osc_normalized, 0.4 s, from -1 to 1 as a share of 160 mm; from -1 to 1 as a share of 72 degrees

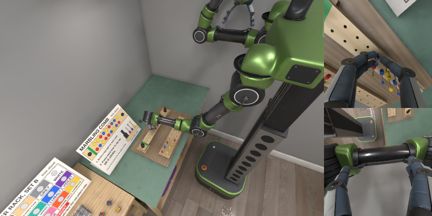R 261 -219 1526, 0 0 -100, 100 0 0, 126, tips 0 -75 146, 12 74 147, -12 74 147. L 617 280 859, 0 0 -100, 72 -70 0, 7, tips 0 13 145, 12 -11 146, -12 -11 146. Base. Camera 77 759 1898, 42 -50 -76, -83 -55 -9

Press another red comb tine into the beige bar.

[0.000, 0.000, 0.000, 0.000, 0.000, 0.000, -1.00, 0.000, 0.000, 0.000, 0.000, 0.000, 0.000, 0.000, 0.000, 0.000, -0.262, -0.007, 0.273, 0.000, -0.002, 0.022, 0.79, 0.000, 0.007, 0.000, 0.000, 0.000, 0.000, 0.000, 0.000, 0.000, 0.000, 0.000, 0.000]
